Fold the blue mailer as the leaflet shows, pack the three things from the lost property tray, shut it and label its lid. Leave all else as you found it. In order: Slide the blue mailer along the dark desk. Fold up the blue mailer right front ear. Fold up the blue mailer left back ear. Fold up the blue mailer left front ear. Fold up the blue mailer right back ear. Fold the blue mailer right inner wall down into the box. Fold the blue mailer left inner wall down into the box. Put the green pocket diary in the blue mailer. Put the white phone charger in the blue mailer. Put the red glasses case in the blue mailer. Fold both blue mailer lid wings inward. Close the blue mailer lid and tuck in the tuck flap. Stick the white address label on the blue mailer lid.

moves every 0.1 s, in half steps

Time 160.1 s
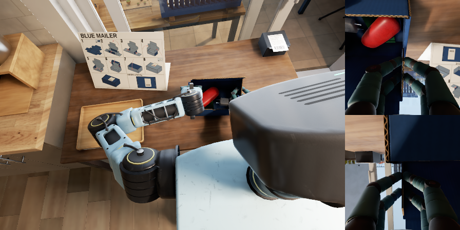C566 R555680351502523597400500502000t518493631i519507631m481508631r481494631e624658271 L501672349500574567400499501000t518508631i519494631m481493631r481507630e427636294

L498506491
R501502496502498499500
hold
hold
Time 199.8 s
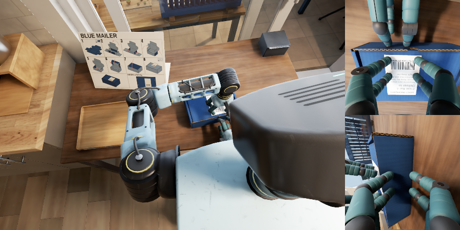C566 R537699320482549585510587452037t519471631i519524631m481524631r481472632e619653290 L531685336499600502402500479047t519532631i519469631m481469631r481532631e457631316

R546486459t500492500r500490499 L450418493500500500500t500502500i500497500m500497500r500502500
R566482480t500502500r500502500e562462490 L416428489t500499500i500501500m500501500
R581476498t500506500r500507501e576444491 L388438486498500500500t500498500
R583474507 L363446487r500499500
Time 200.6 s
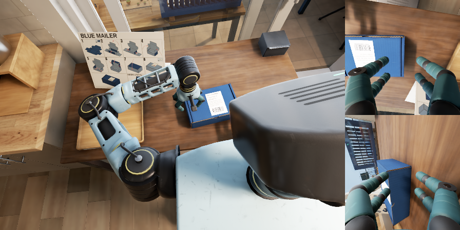C566 R558693316481550584511586451050t519467631i519533631m481533631r481467631e639639285 L494665332501600502402501479051t519534631i519467631m481467631r481534631e424620302

L374470485496500501500
L410478489
hold
L482494496
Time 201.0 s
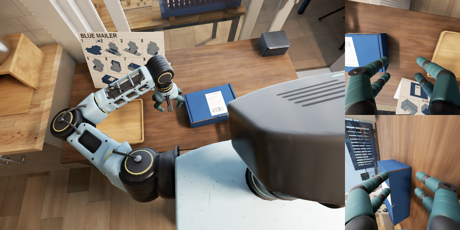C566 R558693316482550585511587451050t519467631i519533631m481533631r481467631e639639285 L477661330501600500402501479051t519534631i519467631m481467631r481534631e413614289

hold
hold
hold
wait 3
R501500496
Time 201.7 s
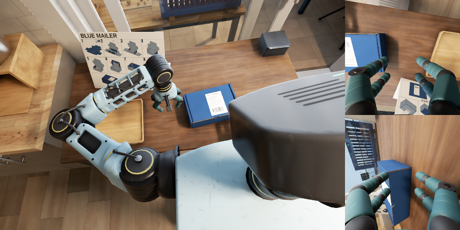C566 R559693317482550585511587451050t519467631i519533631m481533631r481467631e639639285 L477660330500600500402500479051t519534631i519467631m481467631r481534631e413614289

hold
hold
hold
hold
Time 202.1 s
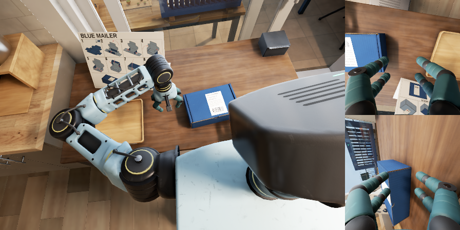C566 R559693316482550585511587451050t519467631i519533631m481533631r481467631e639639285 L477660330500600500402500479051t519534631i519467631m481467631r481534631e413614289

hold
hold
hold
hold
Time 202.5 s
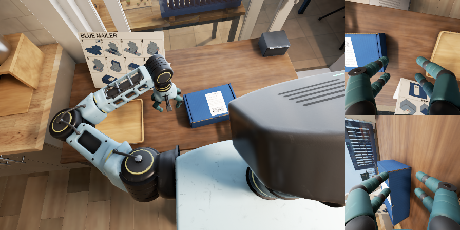C566 R559693316482550585511587451050t519467631i519533631m481533631r481467631e639639285 L477660330500600500402500479051t519534631i519467631m481467631r481534631e413614289

done
